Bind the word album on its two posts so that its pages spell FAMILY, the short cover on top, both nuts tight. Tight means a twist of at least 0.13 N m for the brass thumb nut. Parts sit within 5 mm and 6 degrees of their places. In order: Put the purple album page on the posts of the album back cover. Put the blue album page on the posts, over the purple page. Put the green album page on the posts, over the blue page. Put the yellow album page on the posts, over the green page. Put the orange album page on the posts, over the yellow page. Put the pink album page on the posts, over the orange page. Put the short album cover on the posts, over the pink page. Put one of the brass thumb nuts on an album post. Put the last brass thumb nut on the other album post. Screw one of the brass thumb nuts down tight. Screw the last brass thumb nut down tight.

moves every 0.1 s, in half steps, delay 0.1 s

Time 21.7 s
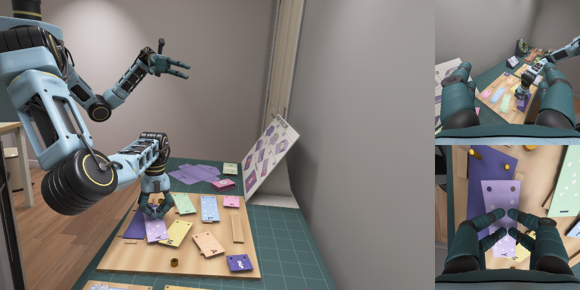C516 R460610430505600499594496534000t519492626i519503623m481505624r481495625e443551356 L456505498554516417417492445112t519566631i519434631m481434631r481566631e374551531

Rr500485507
hold
hold
Rt500496501
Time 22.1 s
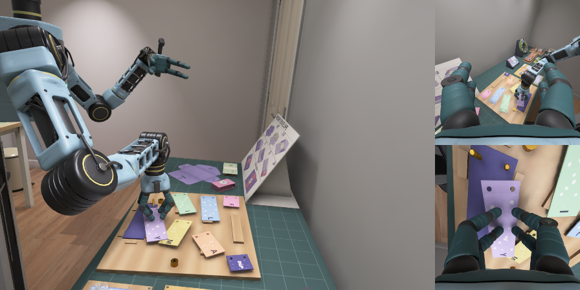C516 R460610430505600499594496534018t519483631i519517630m481517630r481483631e443551356 L455505498554516417417492445112t519566631i519434631m481434631r481566631e374551531

Rt500497500r500497500
Rt500497500m500501500
Rr500499500
R498494500t500498500
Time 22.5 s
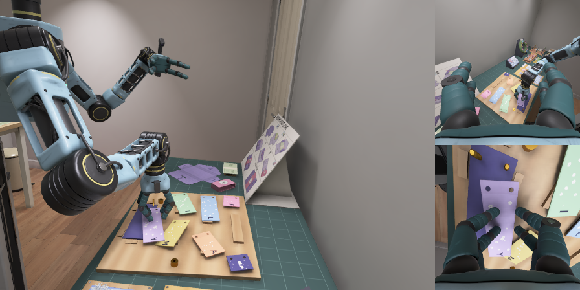C516 R460610430505600499594496534024t519480631i519520631m481520631r481480631e443551356 L455505498554516417417492445112t519566631i519434631m481434631r481566631e374551531

R498488500
R498472500t500499500
R498458500t500501500
R498450500
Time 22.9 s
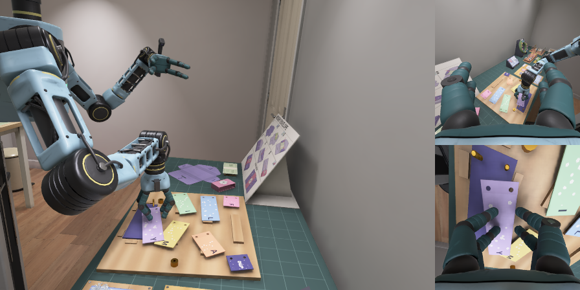C516 R460608430505600499594496534026t519478631i519520631m481520631r481479631e444551355 L455505498554516417417492445112t519566631i519434631m481434631r481566631e374551531

R498454498
R498464498t500501500
R500478500
R500488500
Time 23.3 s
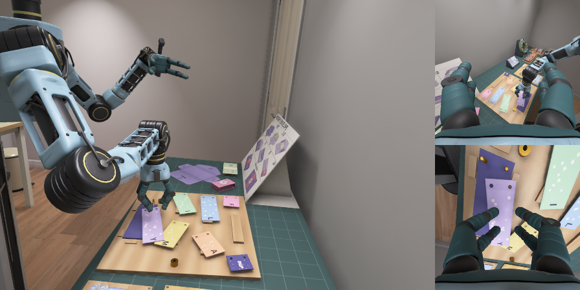C516 R460602430505600499594496534025t519479631i519520631m481520631r481479631e445549355 L455505498554516417417492445112t519566631i519434631m481434631r481566631e374551531

hold
hold
hold
hold
hold
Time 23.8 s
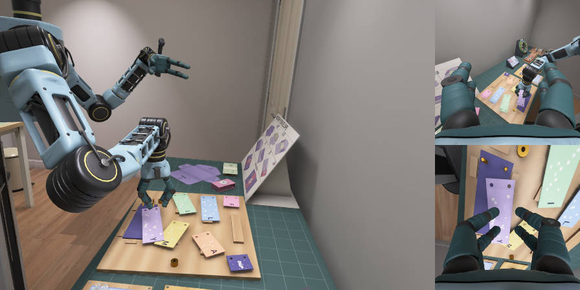C516 R460600430505600499594496534024t519480631i519520631m481520631r481479631e445549355 L455505498554516417417492445112t519566631i519434631m481434631r481566631e374551531

hold
R495504497500504500500t500491500i500510500m500509500r500491500
R489508495502508500500t500489500i500511500m500511500r500489500
R483516492502510498500
R480520489504512499500r500495500
R480520489
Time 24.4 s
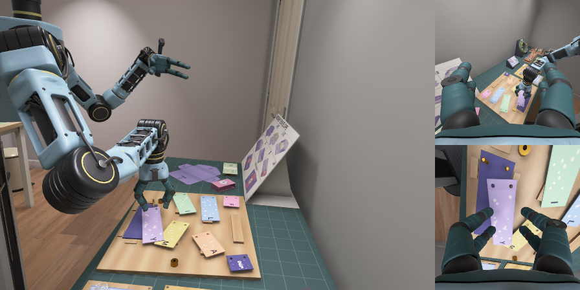C516 R459601429505600499595496531044t519469631i519530631m481530631r481470631e444549355 L455505498554516417417492445112t519566631i519434631m481434631r481566631e374551531

R485514493
R491508496500502500500
hold
hold
